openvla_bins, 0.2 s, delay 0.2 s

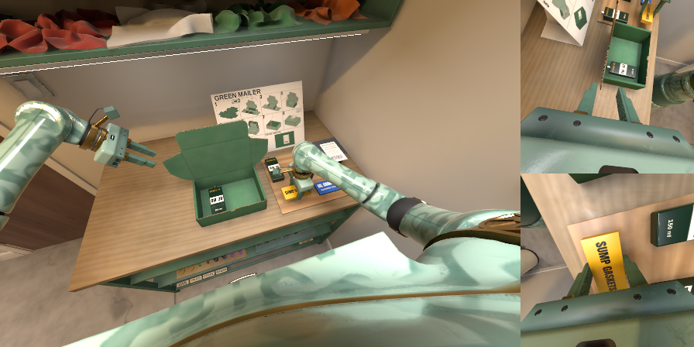R 141 69 693, 1 59 81, -30 -77 57, 52. L -339 -47 538, 58 31 76, 30 78 -55, 35. Base. Camera 1515, 0 -59 -80

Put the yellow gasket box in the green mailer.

101 109 128 128 128 128 98 128 128 128 128 128 128 81 128 128 128
